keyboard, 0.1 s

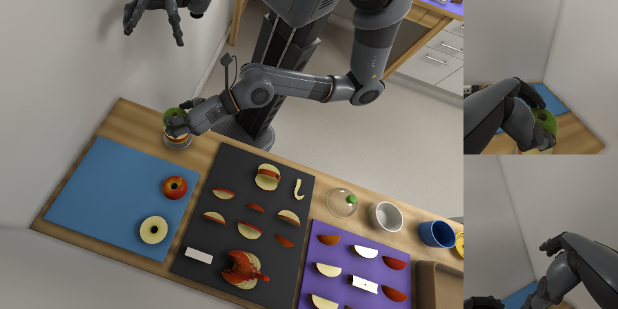R -125 410 479, 3 37 -93, -88 -44 -20, 96, tips 17 -13 122, 29 106 123, 6 107 125, -18 107 121. L -72 518 316, -71 64 29, 46 10 88, 51, tips 17 -11 124, 26 -72 124, 6 -85 125, -13 -42 57. Base. Camera 660, 14 92 38, 99 -15 0

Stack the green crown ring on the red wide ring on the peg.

L> a1 f3 w1 x15
